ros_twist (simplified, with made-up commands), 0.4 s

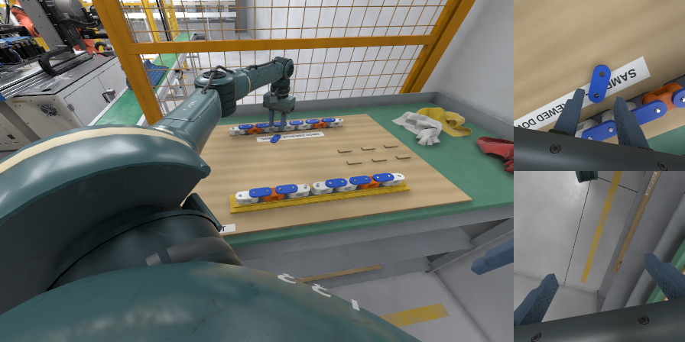R 394 -134 178, 0 0 -100, 0 100 0, 110. L 568 518 78, -1 1 -100, -31 95 1, 38. Base. Head 50 44. Camera 82 63 460, 46 55 -70, 77 -64 0

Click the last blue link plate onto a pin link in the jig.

right_twist: {linear: {x: 0.000, y: 0.000, z: 0.000}, angular: {x: 0.00, y: 0.00, z: 0.00}}
right_gripper: {position: 0.110}
left_twist: {linear: {x: 0.001, y: 0.003, z: -0.005}, angular: {x: 0.00, y: -0.01, z: 0.02}}
left_gripper: {position: 0.038}
cmd_vel: {linear: {x: 0.000, y: 0.000}, angular: {z: 0.000}}
head: {pan: 0.00, tilt: 0.00}
